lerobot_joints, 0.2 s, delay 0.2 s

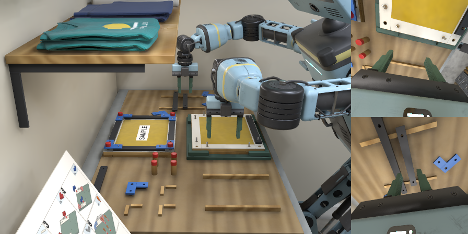R joints 127 54 -110 75 -81 79 -71, 581 -432 80, 0 0 -100, -100 -1 0, 37. L joints 122 32 -92 110 92 -89 -12, 457 110 121, 0 0 -100, -100 0 0, 80. Torso joints 387. Base. Camera 576 1239 655, 3 -92 -39, -100 -3 -1
{"right_j1.pos": 127.4, "right_j2.pos": 53.8, "right_j3.pos": -110.2, "right_j4.pos": 74.8, "right_j5.pos": -81.3, "right_j6.pos": 79.1, "right_j7.pos": -71.2, "right_grip.pos": 33, "left_j1.pos": 121.6, "left_j2.pos": 32.1, "left_j3.pos": -91.9, "left_j4.pos": 110.5, "left_j5.pos": 92.3, "left_j6.pos": -89.1, "left_j7.pos": -11.9, "left_grip.pos": 73, "t1.pos": 387.1, "forward.pos": 0.0, "left.pos": 0.0, "turn_left.pos": 0.0}

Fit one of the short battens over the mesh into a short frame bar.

{"right_j1.pos": 123.6, "right_j2.pos": 53.6, "right_j3.pos": -110.4, "right_j4.pos": 74.4, "right_j5.pos": -82.5, "right_j6.pos": 74.9, "right_j7.pos": -70.6, "right_grip.pos": 33, "left_j1.pos": 121.6, "left_j2.pos": 32.2, "left_j3.pos": -91.9, "left_j4.pos": 110.5, "left_j5.pos": 92.3, "left_j6.pos": -89.1, "left_j7.pos": -11.9, "left_grip.pos": 73, "t1.pos": 387.1, "forward.pos": 0.1, "left.pos": -0.1, "turn_left.pos": 0.0}
